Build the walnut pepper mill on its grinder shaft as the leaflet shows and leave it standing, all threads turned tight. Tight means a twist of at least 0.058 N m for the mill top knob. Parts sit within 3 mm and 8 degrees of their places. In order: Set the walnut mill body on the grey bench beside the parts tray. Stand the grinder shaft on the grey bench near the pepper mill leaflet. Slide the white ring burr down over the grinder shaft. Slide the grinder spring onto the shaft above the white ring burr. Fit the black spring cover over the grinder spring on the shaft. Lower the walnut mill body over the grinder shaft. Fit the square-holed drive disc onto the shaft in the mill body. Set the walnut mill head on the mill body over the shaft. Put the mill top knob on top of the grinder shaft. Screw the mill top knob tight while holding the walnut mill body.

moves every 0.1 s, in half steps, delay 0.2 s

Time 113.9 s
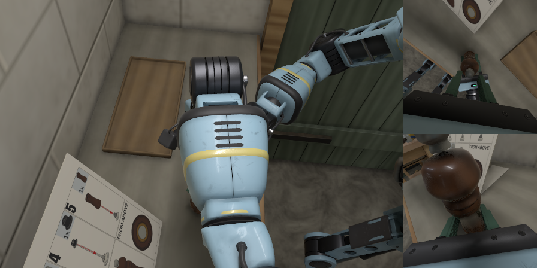C553 R505681334442550436426500567046e592648423 L507648337500600500458500591036e520602262

L500516500
L500508500
hold
hold
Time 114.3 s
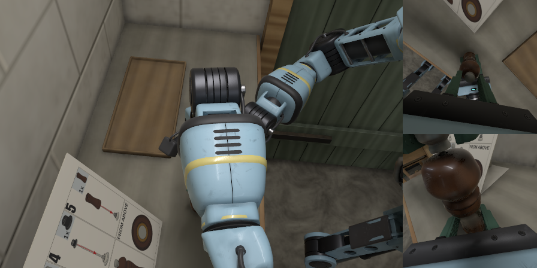C553 R505681334442550436426500567046e592648423 L507652337500600500458500591036e520604262

L500500500500500500476
hold
hold
hold
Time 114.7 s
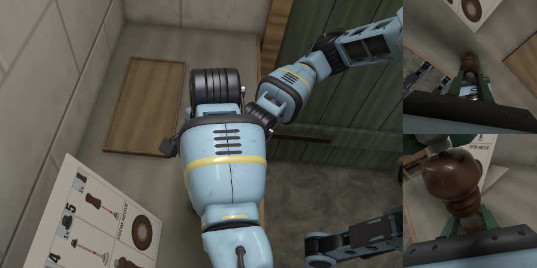C553 R505681334442550436426500567046e592648423 L507652337500600500458500591022e520604262

hold
L500500500501528502500
L500500500501572502500
L498500501500598500500
L498502501500606500500
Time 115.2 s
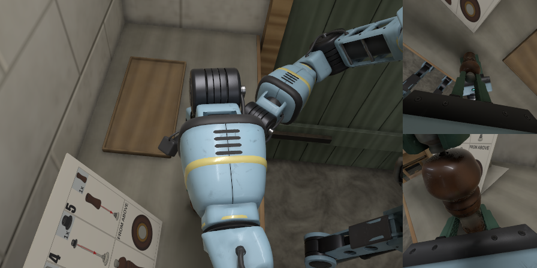C553 R505681334442550436426500567046e592648423 L507652337500600500473500596021e520603262

L498502501501608502500
L500502500503606500500
L501502502503606500500
L500502503503608500500
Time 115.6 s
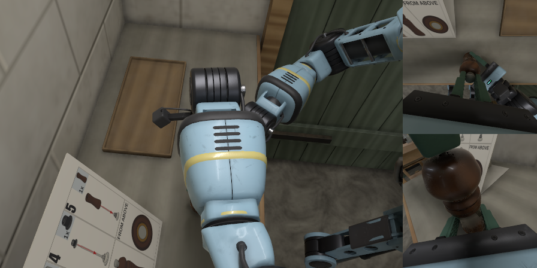C553 R505681334442550436426501567046e592648423 L507652337500600499550501586021e519600262

L500502503502608499500
L500502500502608499500
L501504502502608499500
L500504500502606499500
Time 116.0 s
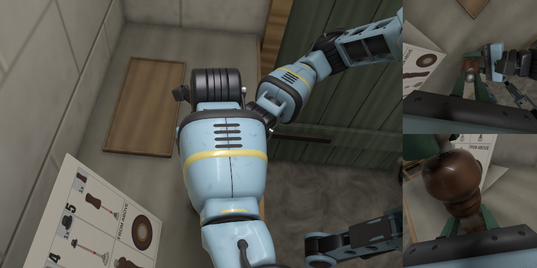C553 R505681334442550436426501567046e592648423 L507652337500600499597500523021e519598261

L501504502500606500500
L500504500501608502500
L500504500503608500500
L500504500502606499500
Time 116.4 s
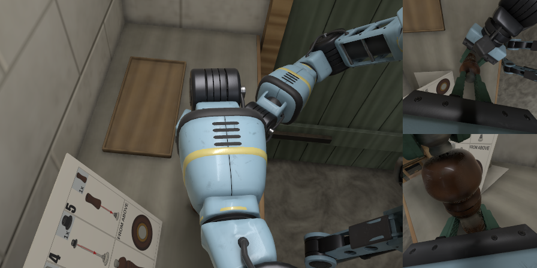C553 R505681334442550436426500567046e592648423 L507652337500600499584500445021e519597261

L500504500500608500500
L501504502501608502500
L501504502501606502500
L500502500500606500500
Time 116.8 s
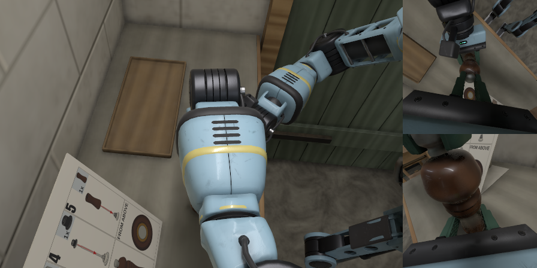C553 R505681334442550436426500567046e592648423 L507652337500600500518500402021e519595261

L500502500500608500500
L500502500500608500500
L501502502500608500500
L500502500502608499500
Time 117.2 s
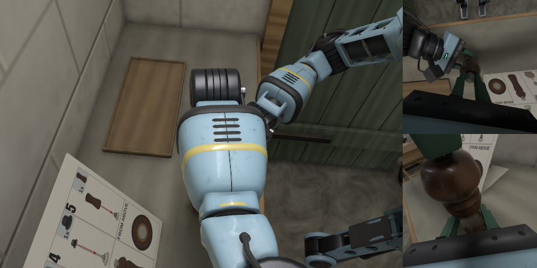C553 R505681334442550436426500567046e592648423 L507652337500600500441500419021e519594261

L500502500502580499500
L502502499500534500500
L503502500500508500500
hold
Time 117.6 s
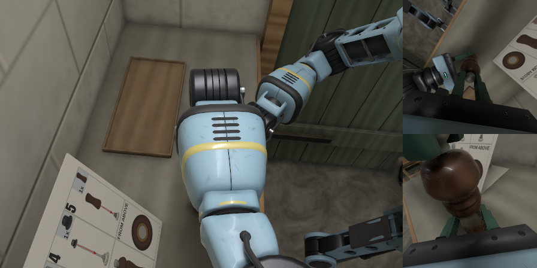C553 R505681334442550436426500567046e592648423 L506652337500600500404500472021e519594261

L500502500500498500510
hold
hold
L500500500502472499500
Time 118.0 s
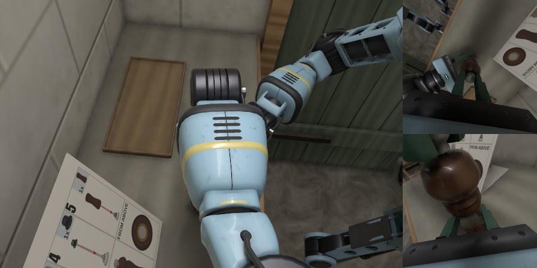C553 R505681334442550436426500567046e592648423 L507652337500600500404500473031e519594261

L500500500502430499500
L500500500500404500500
L500500500499396498500
L500500500499394498500
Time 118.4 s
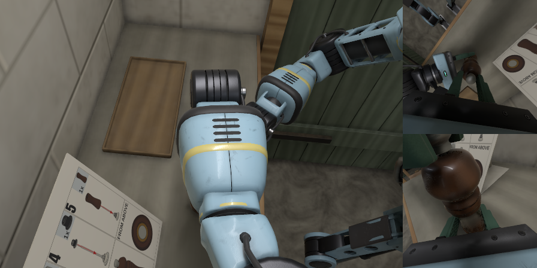C553 R505681334442550436426500567046e592648423 L507652337500600500418500442031e519594261

L500500500500394500500
L498498501500394500500
L499500498500394500500
L500500500499396498500
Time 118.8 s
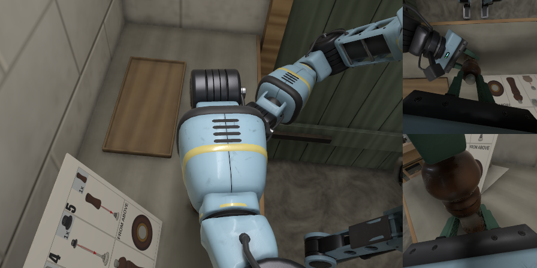C553 R505681334442550436426500567046e592648423 L507652337500600500484500401031e519595261

L500500500499396498500
L500500500500396500500
L500500500500394500500
L500500500500394500500
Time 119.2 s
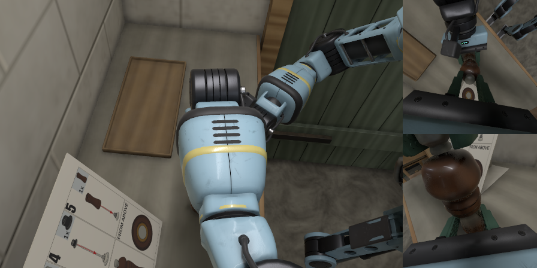C553 R505681334442550436426500567046e592648423 L507652337500600500559500419031e519596261

L500500500500394500500
L500502500499394498500
L500502500499396498500
L498500501500396500500
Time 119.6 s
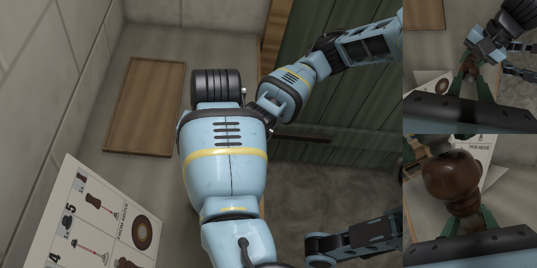C553 R505681334442550436426500567046e592648423 L507652337500600500599500487031e519598261

L500498500500396500500
L500500500500394500500
L500502500500394500500e502516503
L500500500499396498500
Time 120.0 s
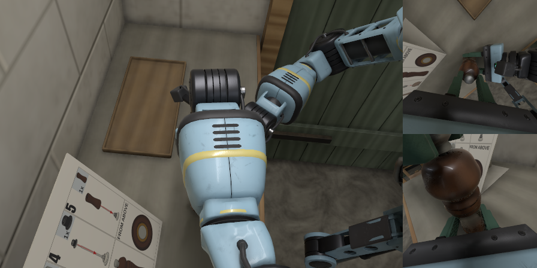C553 R505681334442550436426500567046e592648423 L507652337500600500579500561031e519599261

L500500500499396498500
L500500500499394498500
L500500500500394500500
L500500500498394501500
